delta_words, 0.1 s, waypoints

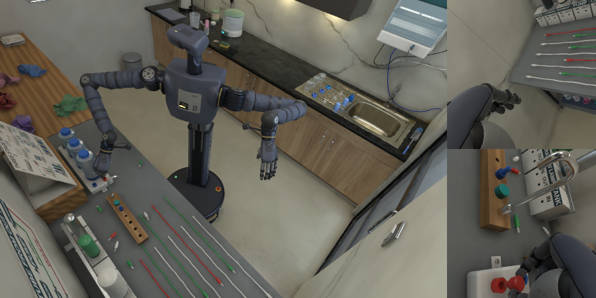R -533 1158 801, -34 94 -3, 8 0 -100, 6, tips 15 32 124, 15 63 125, 7 45 63, -10 43 56, -22 41 51. L 261 868 694, 0 100 0, -9 0 100, 96, tips 15 12 123, 21 -106 124, 4 -106 125, -13 -107 122, -28 -104 102. Base. Camera 2079, 8 74 67, 99 -11 0

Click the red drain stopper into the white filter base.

R down 2 tipaway 0 close 6t501510497i502489497m500500500r500500500l501499500 L right 1 tipaway 0 B500500500
